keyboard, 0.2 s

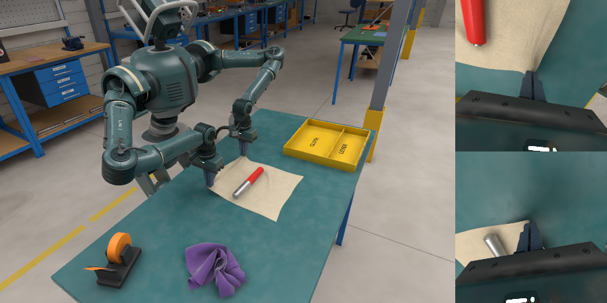R -99 653 827, 0 100 -1, -82 1 57, 2. L 36 653 1024, 1 100 -1, -82 1 57, 2. Base. Camera 693, -3 53 85, 100 5 0

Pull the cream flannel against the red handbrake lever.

R> d13 r25 s10 z2 L> d15 r25 s11
